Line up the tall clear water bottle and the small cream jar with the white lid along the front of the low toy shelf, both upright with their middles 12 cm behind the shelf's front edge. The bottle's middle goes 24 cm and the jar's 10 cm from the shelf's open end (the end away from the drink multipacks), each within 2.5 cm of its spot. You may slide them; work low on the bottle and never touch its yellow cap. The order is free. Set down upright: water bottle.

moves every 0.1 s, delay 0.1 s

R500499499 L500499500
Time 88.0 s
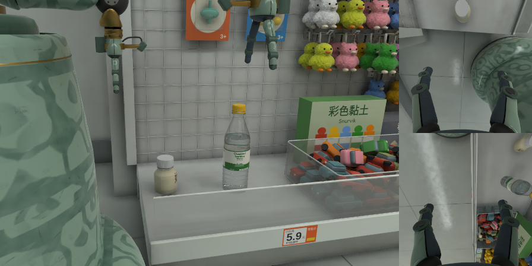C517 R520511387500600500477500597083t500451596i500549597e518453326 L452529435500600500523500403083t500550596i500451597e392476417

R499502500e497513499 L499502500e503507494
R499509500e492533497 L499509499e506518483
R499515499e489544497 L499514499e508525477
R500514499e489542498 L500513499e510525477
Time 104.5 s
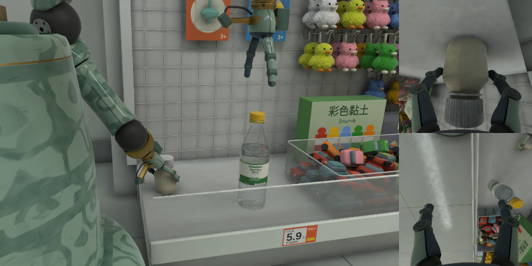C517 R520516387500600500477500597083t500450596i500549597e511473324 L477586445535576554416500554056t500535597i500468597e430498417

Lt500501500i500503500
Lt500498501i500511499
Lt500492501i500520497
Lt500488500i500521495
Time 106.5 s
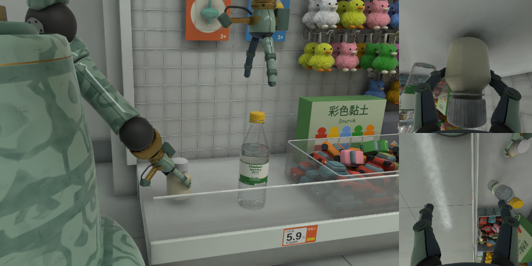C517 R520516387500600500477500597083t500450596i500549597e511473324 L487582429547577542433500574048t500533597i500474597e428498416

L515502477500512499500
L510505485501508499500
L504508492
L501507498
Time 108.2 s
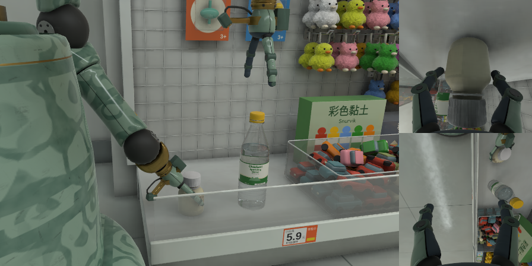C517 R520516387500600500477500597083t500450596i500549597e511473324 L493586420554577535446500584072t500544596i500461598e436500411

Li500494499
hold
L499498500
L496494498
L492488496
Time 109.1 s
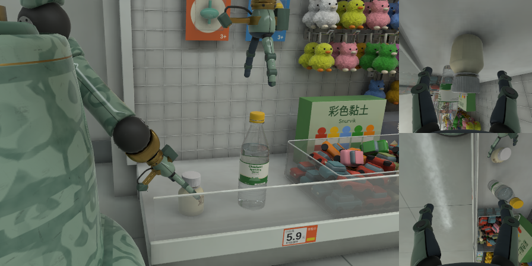C517 R520516387500600500477500597083t500450596i500549597e511473324 L488578417554577535445500584083t500550596i500450597e425498415

L487463492
L493467494
L496475497
L498483499
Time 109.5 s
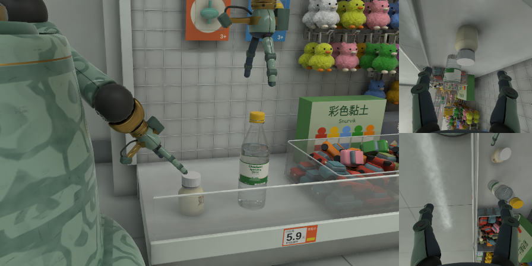C517 R520516387500600500477500597083t500450596i500549597e511473324 L483562413554577535446500584083t500550596i500450597e413493420

L500491499
hold
hold
hold
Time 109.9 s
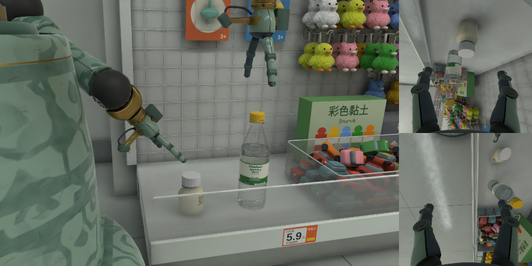C517 R520516387500600500477500597083t500450596i500549597e511473324 L482558413554577535445500584083t500550596i500450597e411492422

hold
hold
hold
hold
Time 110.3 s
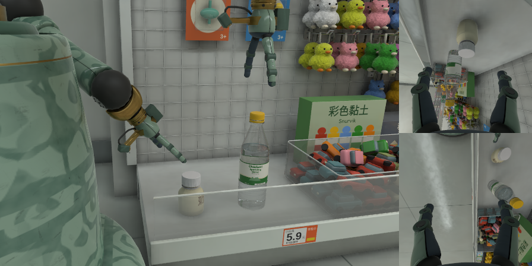C517 R520516387500600500477500597083t500450596i500549597e511473324 L482558413554577535446500584083t500550596i500450597e411492422

hold
hold
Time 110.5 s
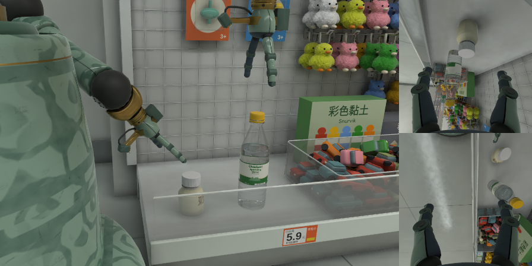C517 R520516387500600500477500597083t500450596i500549597e511473324 L482558413554577535446500584083t500550596i500450597e411492422

hold
L499499500
done
